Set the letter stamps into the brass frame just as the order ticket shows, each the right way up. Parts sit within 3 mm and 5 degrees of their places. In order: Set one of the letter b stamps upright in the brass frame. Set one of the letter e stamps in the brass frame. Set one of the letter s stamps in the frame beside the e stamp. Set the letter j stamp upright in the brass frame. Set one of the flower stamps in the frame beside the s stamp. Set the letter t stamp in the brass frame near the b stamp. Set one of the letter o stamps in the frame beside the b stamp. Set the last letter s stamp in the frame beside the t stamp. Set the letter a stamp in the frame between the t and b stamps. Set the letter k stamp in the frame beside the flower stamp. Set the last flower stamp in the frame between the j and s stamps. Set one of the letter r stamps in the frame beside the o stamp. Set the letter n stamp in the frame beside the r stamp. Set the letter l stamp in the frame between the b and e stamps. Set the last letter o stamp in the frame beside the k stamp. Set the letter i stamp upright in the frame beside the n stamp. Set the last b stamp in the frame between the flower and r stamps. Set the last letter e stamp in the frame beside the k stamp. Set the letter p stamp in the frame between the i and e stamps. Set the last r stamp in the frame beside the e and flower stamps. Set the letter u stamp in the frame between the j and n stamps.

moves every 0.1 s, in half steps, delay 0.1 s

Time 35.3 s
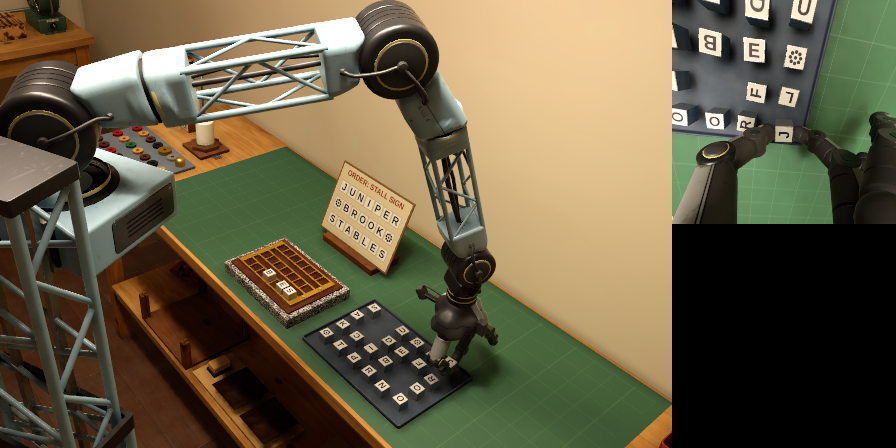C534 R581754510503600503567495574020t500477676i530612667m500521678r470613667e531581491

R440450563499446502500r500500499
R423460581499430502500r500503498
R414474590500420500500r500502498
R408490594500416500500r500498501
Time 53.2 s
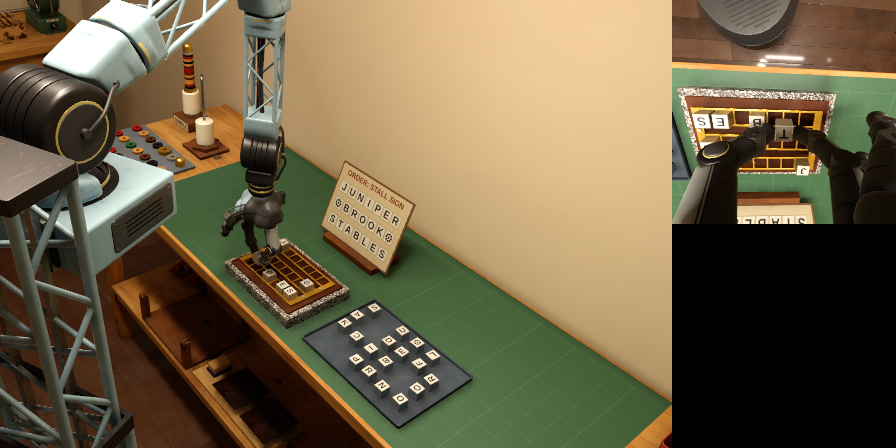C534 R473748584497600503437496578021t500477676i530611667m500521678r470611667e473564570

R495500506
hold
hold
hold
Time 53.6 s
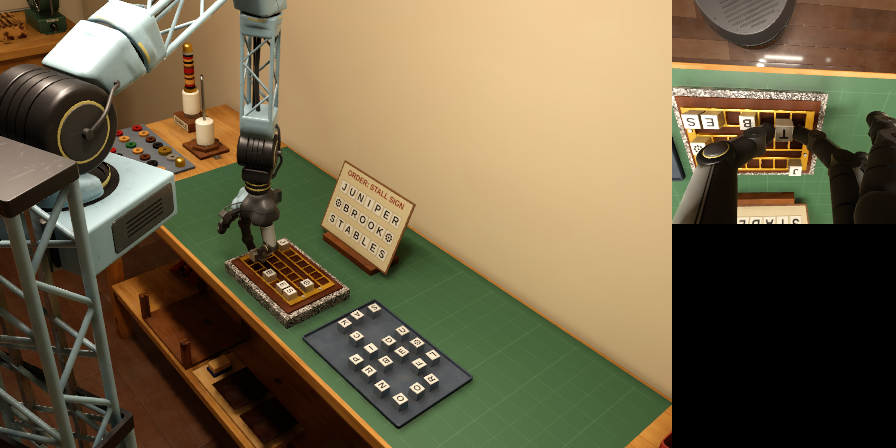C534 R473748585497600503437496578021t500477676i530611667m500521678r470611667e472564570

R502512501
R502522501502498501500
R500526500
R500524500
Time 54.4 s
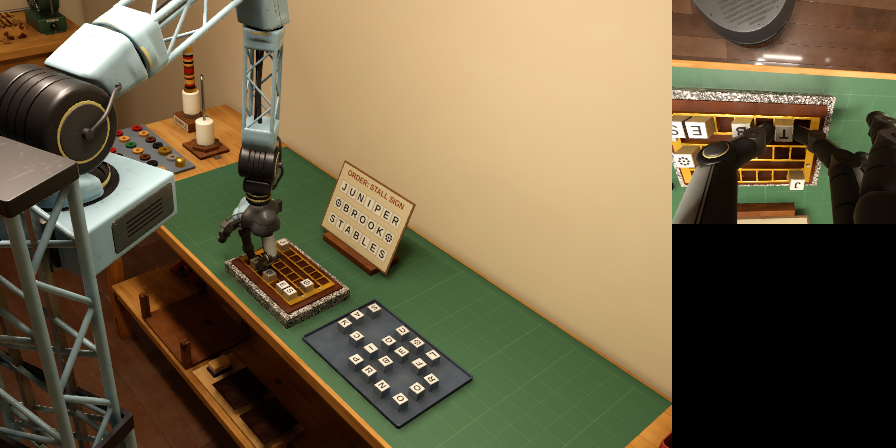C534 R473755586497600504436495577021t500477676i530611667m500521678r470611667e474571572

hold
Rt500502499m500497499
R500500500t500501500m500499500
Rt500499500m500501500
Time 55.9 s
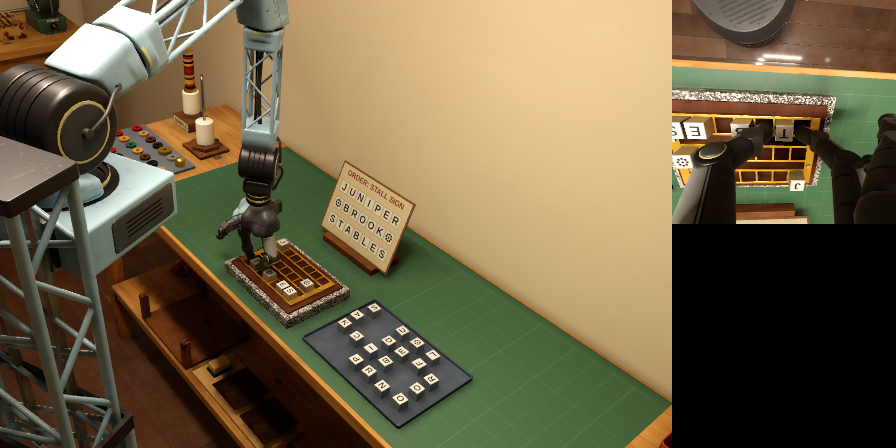C534 R473755586497600504436495577029t500473676i530622659m500525679r470621660e474571572

R500484500r500502498
R504478495
R510474487
R529476470i500501498
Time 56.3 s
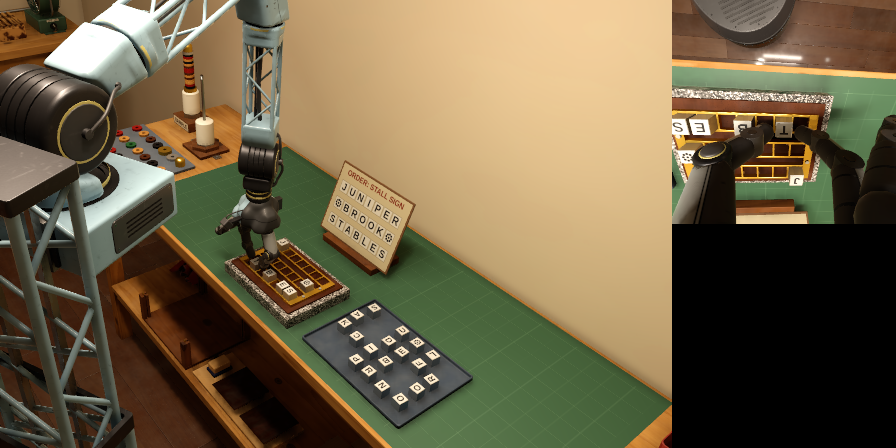C534 R474751584497600504436495577028t500474675i530623659m500525679r470624657e474567570

R550480448
R570490429i500503497
R582498417
R587500412
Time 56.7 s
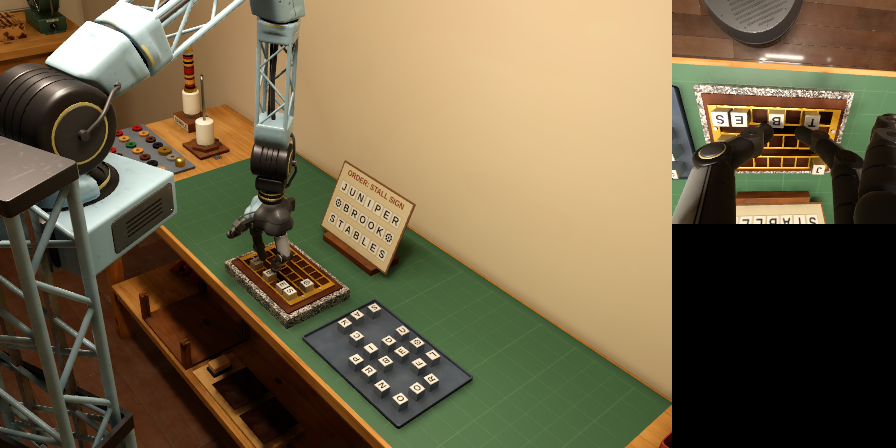C534 R488748570497600504436495577028t500474675i530621660m500525679r470624657e488564559

R588500410
R588500410498498499500i500504496
R588500411
R588500411
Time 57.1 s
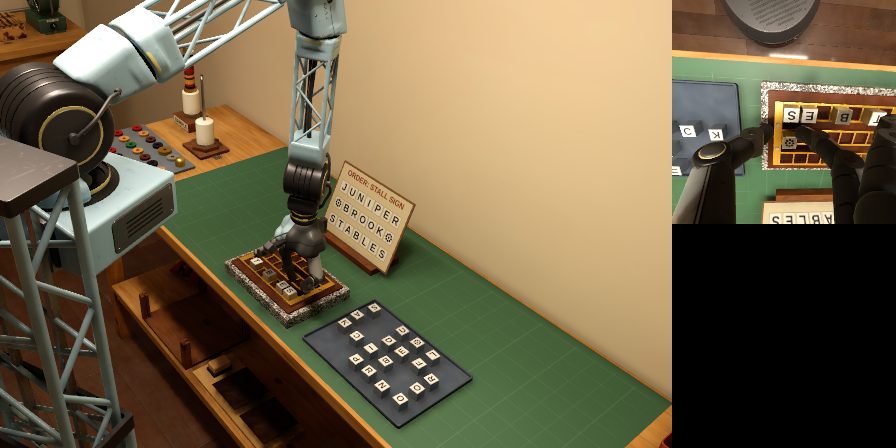C534 R505748553497600503435495576028t500474675i530622659m500525679r470624657e505564540

R589500411i500504496
R587500412
R584500413
R582500417
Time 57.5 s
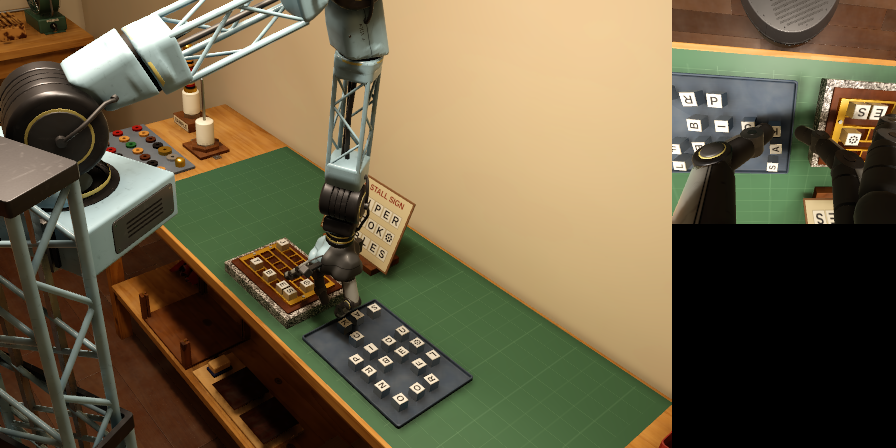C534 R526748532497600503435496576028t500474675i530622660m500525679r470624657e519565515

R583502415e544510381
R586508414e539516377
R587514412e536528375
R587520412e530536377
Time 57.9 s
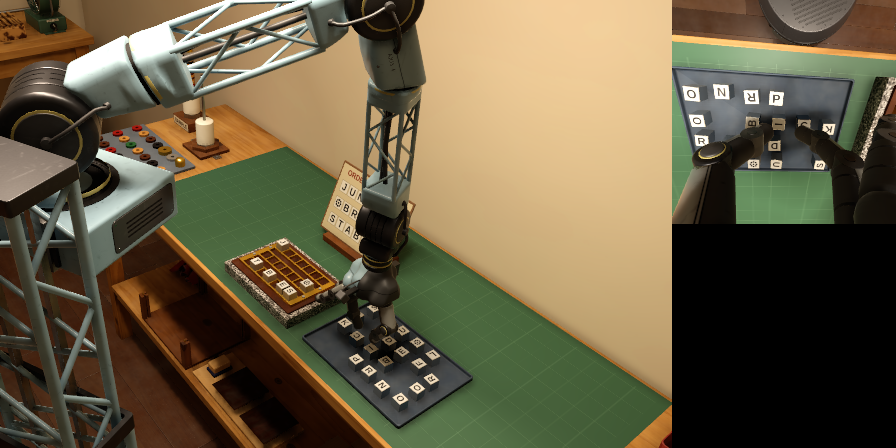C534 R542750515497600503435496576028t500474675i530622660m500525679r470624657e528569488

R586524414501498498500e523542383
R575524423e516542399
R562522436e511542424
R541518459e506528454
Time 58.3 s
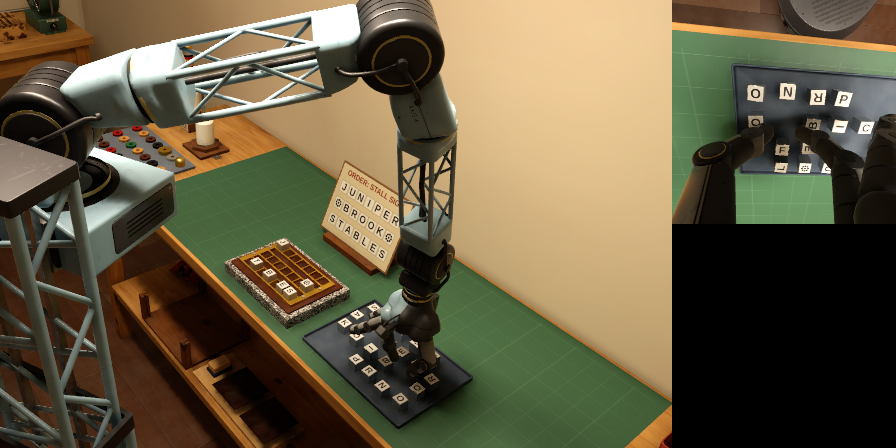C534 R561755496497600503435496576028t500474675i530622660m500525679r470624657e532578465

R520512481e503516479
R508506493500500500500e502506496
Re501502503
hold
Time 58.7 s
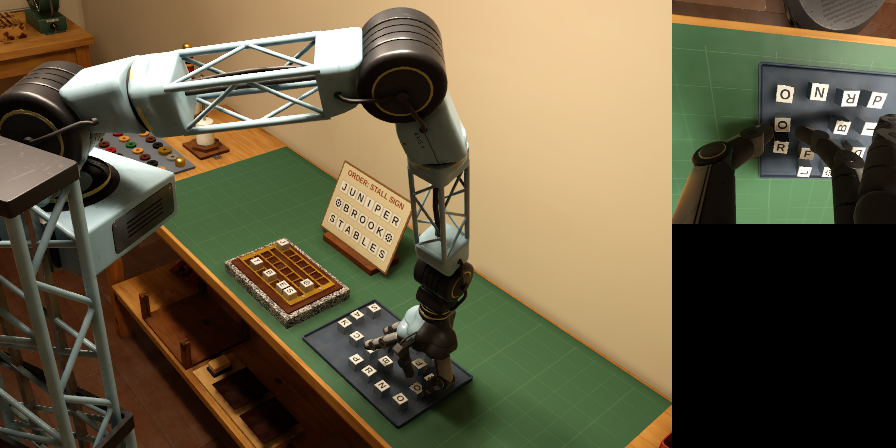C534 R564757493497600503435495576028t500474675i530622660m500525679r470624657e533581462

hold
R498514499
R498530499
R498532499
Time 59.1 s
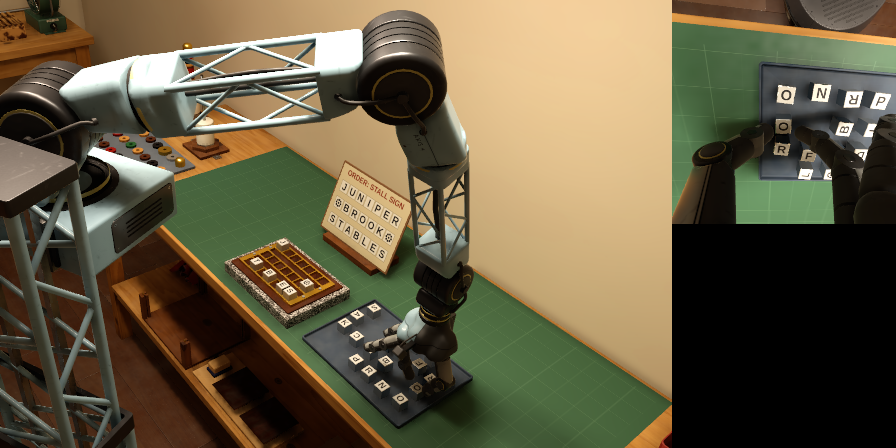C534 R564760493497600503435495576028t500474675i530622660m500525679r470624657e533584463

R499522502
R499510502
hold
hold
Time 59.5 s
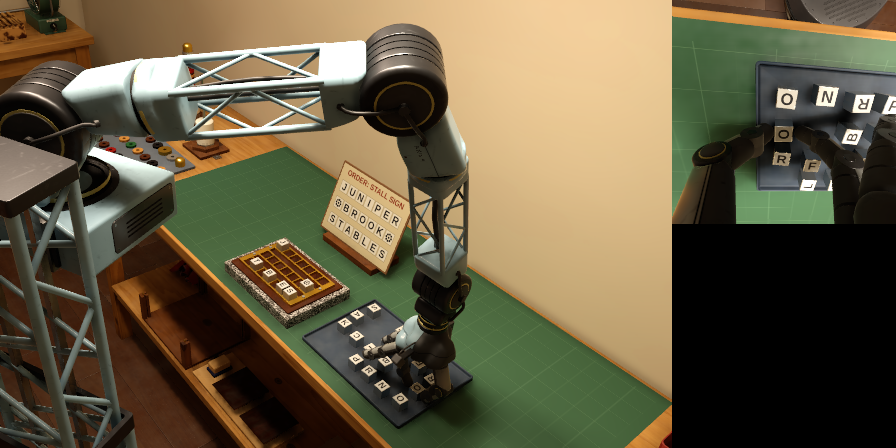C534 R564763493497600503435495576028t500474675i530622660m500525679r470624657e534586463

hold
Rt500503500i500503497m500495499
Rt500504500m500494499
hold
Rt500504500m500496500
Rt500501500i500503497m500497499r500499501
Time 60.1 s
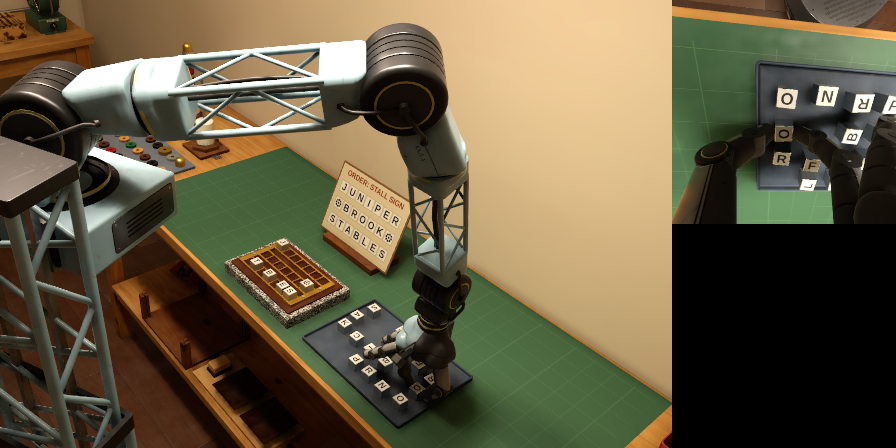C534 R564763493497600503435495576021t500477676i530621660m500521678r470624657e534586464

Rt500501499i500500499m500496498r500496503
Rt500503499i500498501m500494498r500495504
Ri500498501r500495505
R500494500m500496499r500496504
R500484500i500502498r500494505
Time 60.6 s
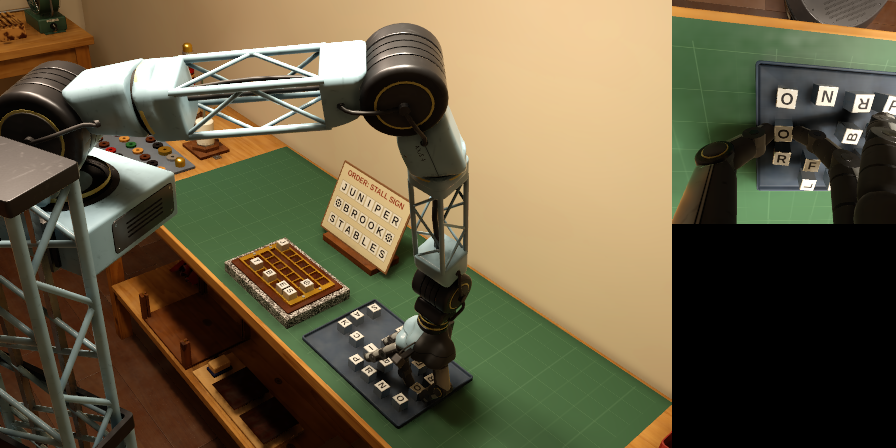C534 R564763493497600503435495576020t500476676i530613666m500520678r470620661e534586463

R497468503500502500500
R492454507500504500500i500504497m500495499r500495504
R481446522500512500500r500495503
R465444543500522500500
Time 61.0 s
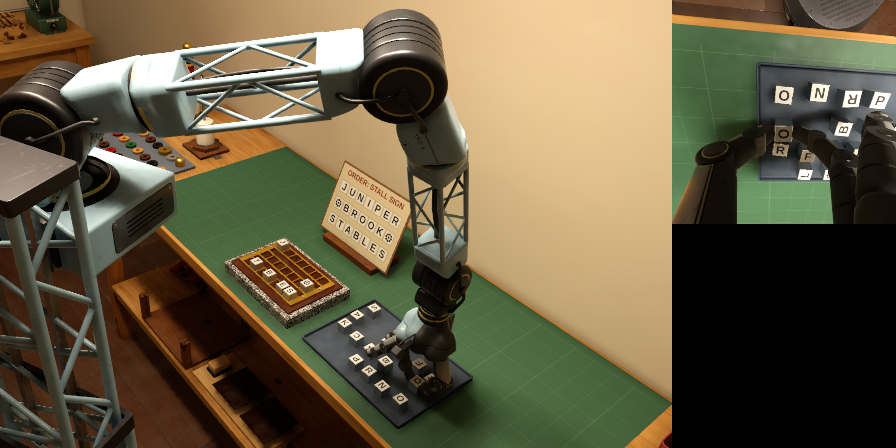C534 R562754495497600504438496579020t500476676i530613667m500520678r470613666e532577465

R447452566500532500500
R434464582499540502500
R427478587499544502500
R427490587499546502500
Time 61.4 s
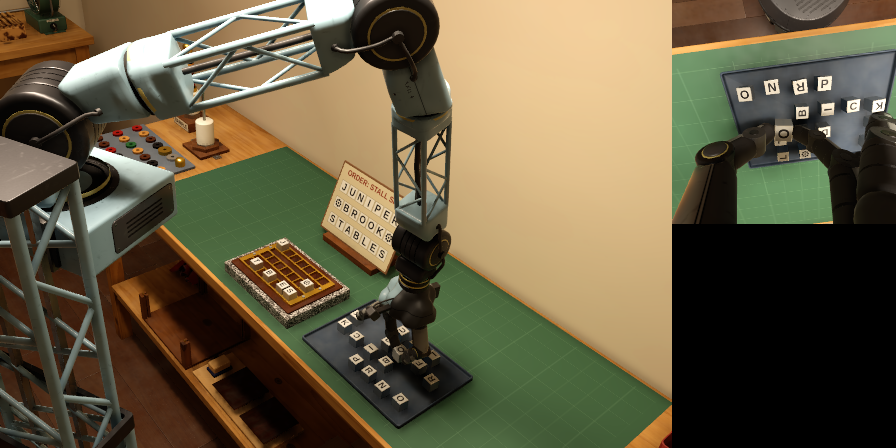C534 R551746509498600504459495591020t500476676i530614666m500520678r470610667e527565487

R427498587499546502500
R426500589497544501500
R425500591497544501500
R423500595500546500500
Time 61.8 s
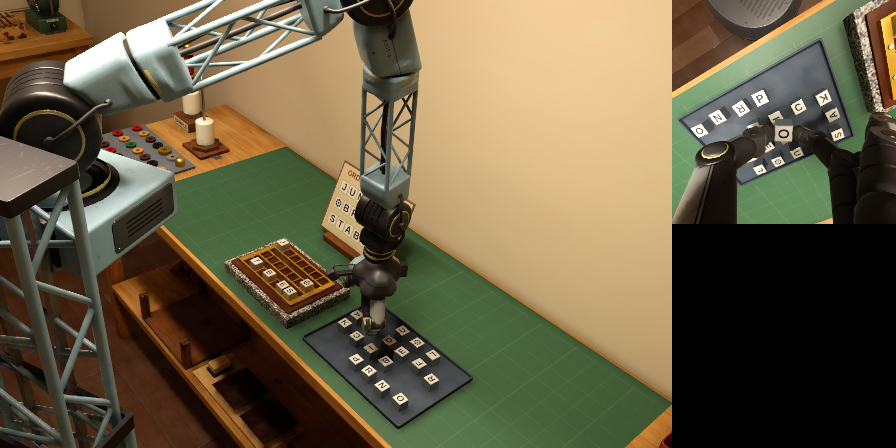C534 R533746531500600504497496600020t500476676i530614666m500520678r470611667e519562514

R421500594500548500500
R421498594500548500500
R420500597500548500500
R420502597500548500500
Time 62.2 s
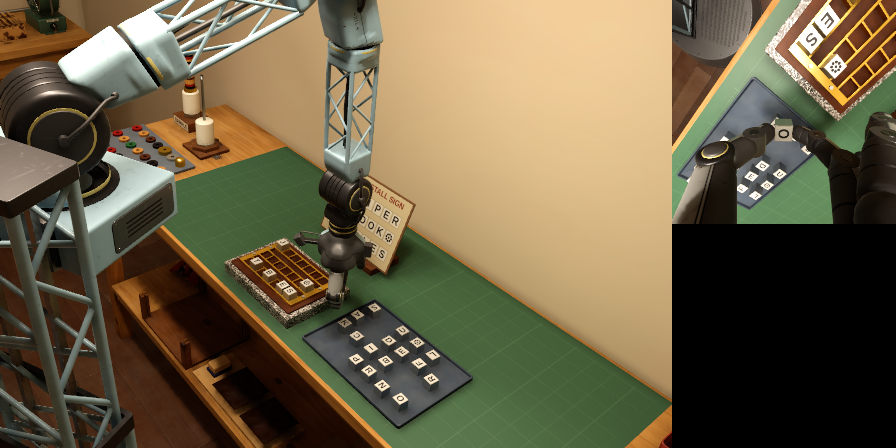C534 R518745549501600504529496595020t500476676i530614666m500520678r470611667e505562538

R421502596500548500500
R423504595500548500500
R427506592500546500500
R434506580500540500500
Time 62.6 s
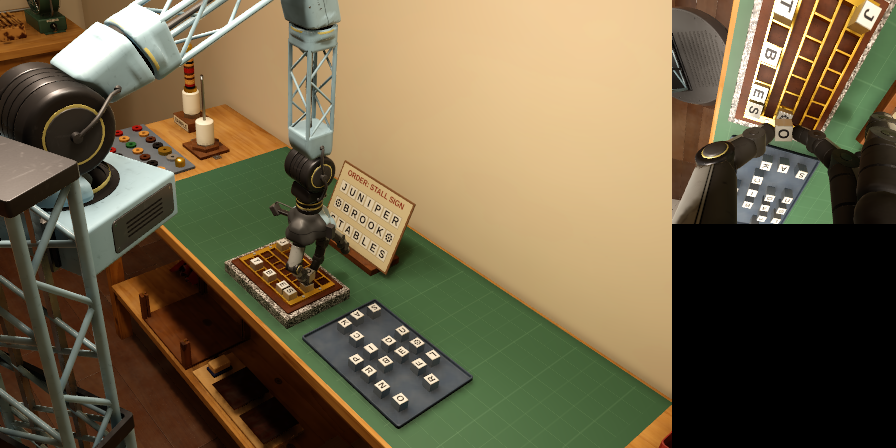C534 R501746570503600503562496578020t500476676i530614666m500520678r470611667e487563559

R447506562500530500500
R469504539500518500500
R487502518502510501500
R496502505
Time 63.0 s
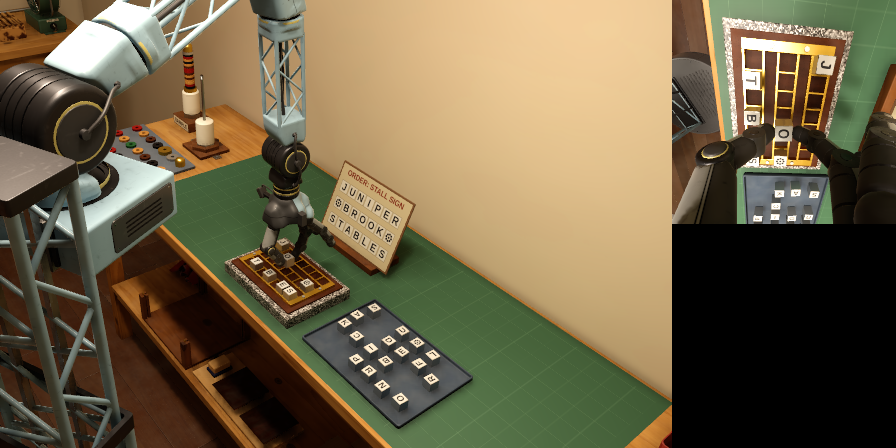C534 R491748582503600502577496564020t500476676i530614666m500520678r470611667e478564567

hold
hold
R500500500
R500510500501500498500
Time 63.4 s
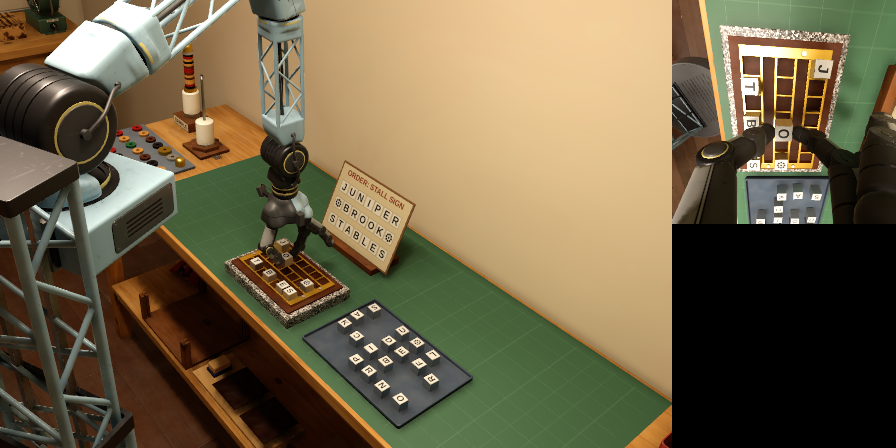C534 R491748582503600503577496563020t500476676i530614666m500520678r470611667e478564567

R500520500
R500526500499498497500
R500524500
R500520500
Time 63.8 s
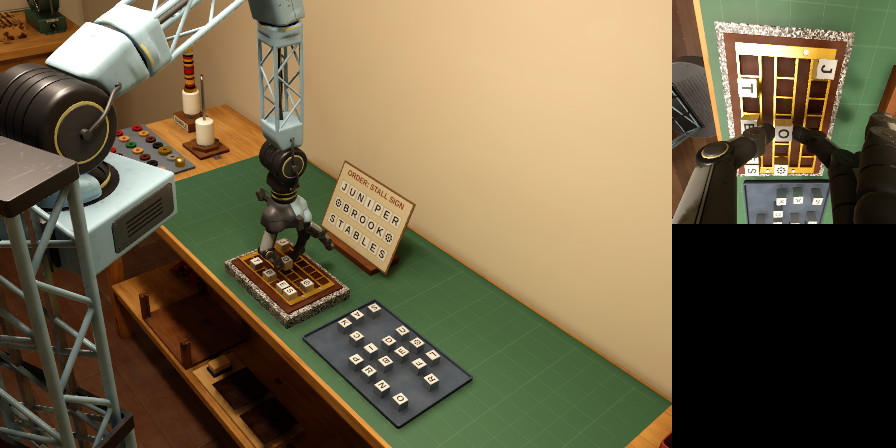C534 R491752582504600503577495564020t500476676i530614666m500520678r470611667e478569569

R500516500
R500510500
hold
hold
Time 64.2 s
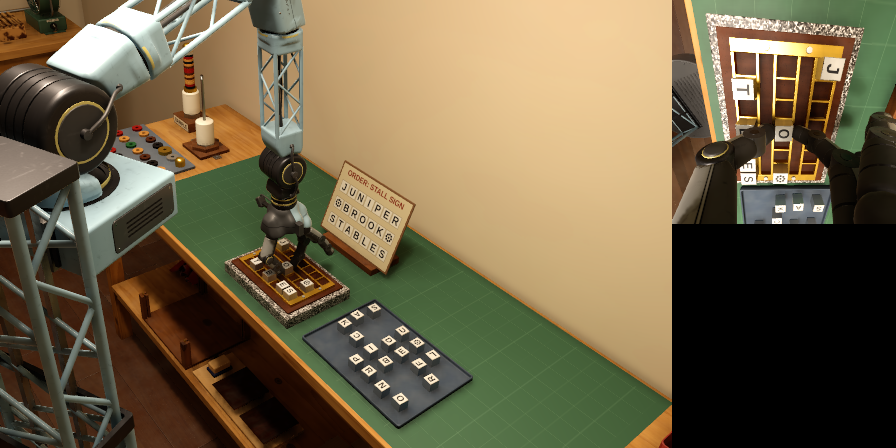C534 R491755582504600503577495564020t500477676i530614666m500520678r470611667e479571569

hold
hold
Rt500502500i500502499m500497499
Rt500501500i500501500m500499500
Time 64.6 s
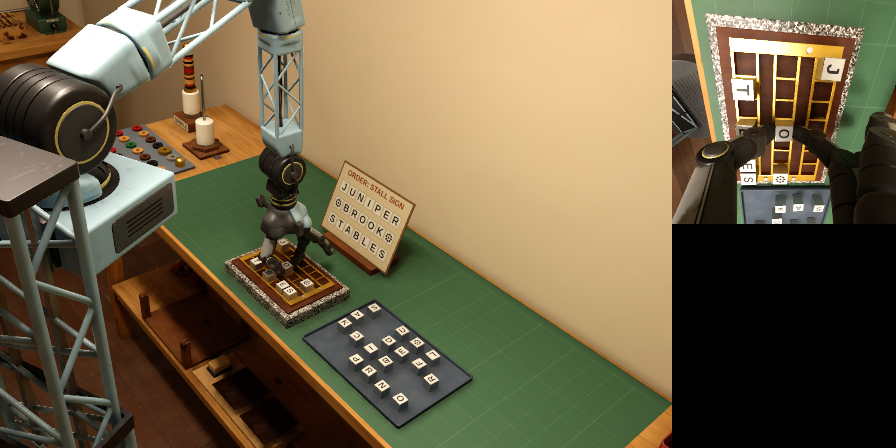C534 R491755582505600503577495564020t500477676i530614666m500520678r470611667e479571569

Rt500499500m500501500
hold
Rt500498500i500499501m500501500
Rt500497500
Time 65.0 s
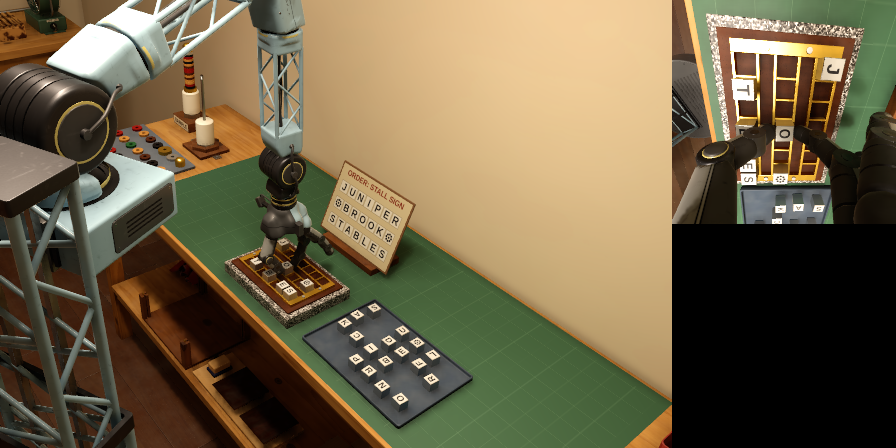C534 R491755582505600503577495564022t500477675i530614666m500523679r470611667e479571569

Rt500495500m500502499
Rt500495500
Rt500495501
Rt500494501m500501500
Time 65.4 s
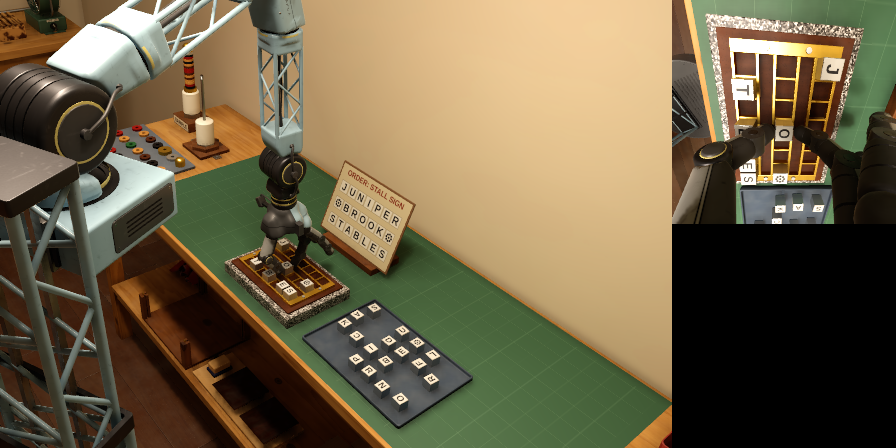C534 R491755583504600503577495564025t500475675i530614666m500524678r470611667e479571569

hold
R500502500t500494501
R502500501
R500492500
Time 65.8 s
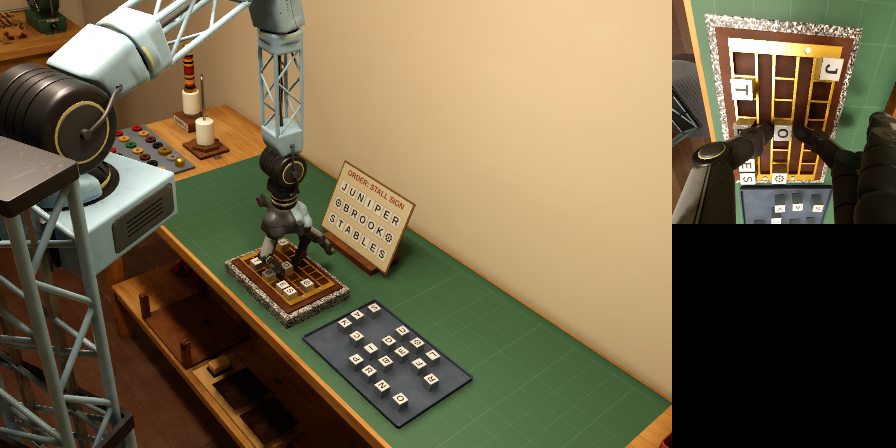C534 R491755583504600503577495564029t500472675i530614666m500524678r470611667e479571569

R501484498500502500500t500495501
R507476494500508500500t500498501
R521474488500518500500t500502500
R546476477502538501500t500503500i500504497m500501500r500505497
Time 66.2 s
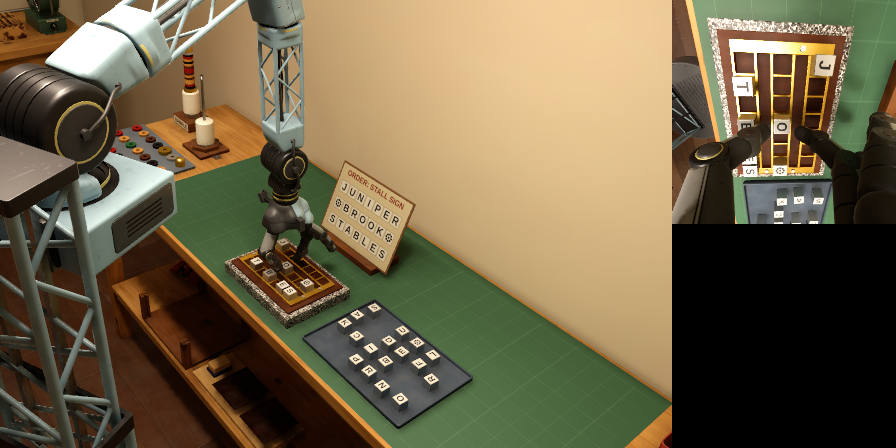C534 R494750581505600503583495556031t500470676i530614666m500524678r470611667e479567567

R571484467502560501500t500504500i500507494r500509494
R592494454500578500500i500508494r500511492
R602504446499590502500r500509493
R606512443499594502500i500505496
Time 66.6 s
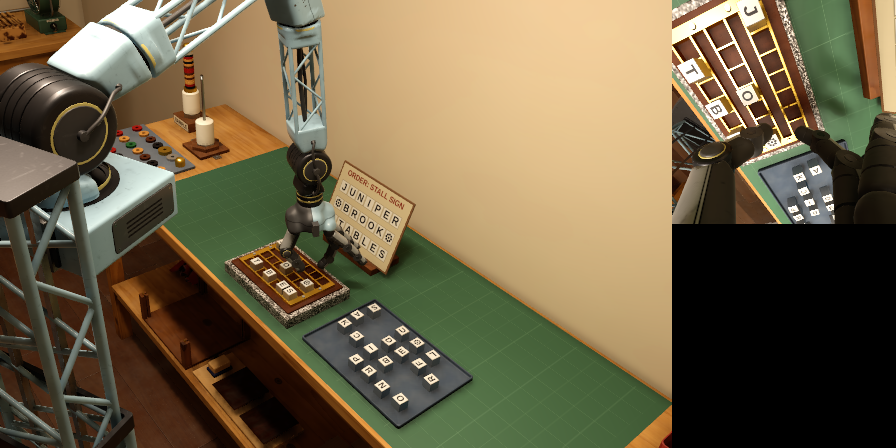C534 R515749570504600500600496497028t500473676i530621661m500525678r470622659e487567561

R608518442500594500500i500504496m500499500r500503497
R609522445501594498500i500503497
R600524449500588500500r500501499
R586524456500574500500
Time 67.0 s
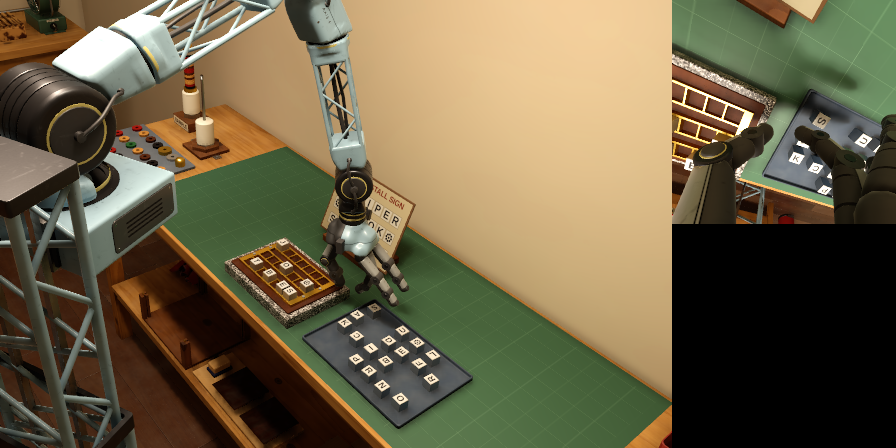C534 R535753560503600498580496440028t500474676i530624658m500524678r470624658e494575559

R564520466498556499500e502546514
R538516480499534497500e499532513
R517510492499514497500
hold
